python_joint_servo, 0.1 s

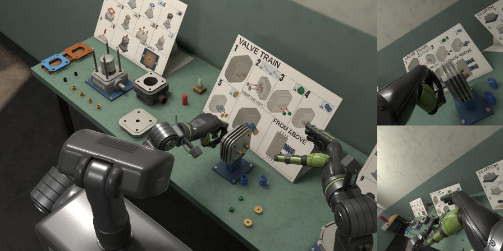R joints 53 30 7 123 79 -89 86, 424 -143 401, 3 97 -22, 100 -3 0, 96, tips 15 -12 123, 21 106 124, 4 106 125, -13 107 122, -28 104 102. L joints 23 12 -11 121 14 -72 17, 551 141 111, 48 -22 -85, -86 6 -50, 0, tips 18 -37 106, 19 -53 108, 7 -45 65, -10 -43 57, -22 -41 52. Torso joints 374. Base. Camera -231 -403 1127, 53 46 -71, 65 -76 0
right.servo_j([0.933, 0.515, 0.114, 2.153, 1.375, -1.559, 1.500])
right.gripper.move(0.096)
right.move_thumb(0.015, -0.012, 0.123)
right.move_index(0.021, 0.106, 0.124)
right.move_middle(0.004, 0.106, 0.125)
right.move_ring(-0.013, 0.107, 0.122)
right.move_little(-0.028, 0.104, 0.102)
left.servo_j([0.396, 0.213, -0.187, 2.110, 0.239, -1.253, 0.300])
left.gripper.move(0.000)
left.move_thumb(0.018, -0.037, 0.106)
left.move_index(0.019, -0.053, 0.108)
left.move_middle(0.007, -0.045, 0.065)
left.move_ring(-0.010, -0.043, 0.057)
left.move_little(-0.022, -0.041, 0.052)
torso.move(0.374)
base.move(0.000, 0.000, 0.000)

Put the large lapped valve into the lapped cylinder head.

left.gripper.move(0.005)
left.move_thumb(0.018, -0.030, 0.107)
left.move_index(0.018, -0.061, 0.108)
left.move_middle(0.007, -0.045, 0.066)
left.move_ring(-0.010, -0.043, 0.058)
left.move_little(-0.021, -0.040, 0.053)
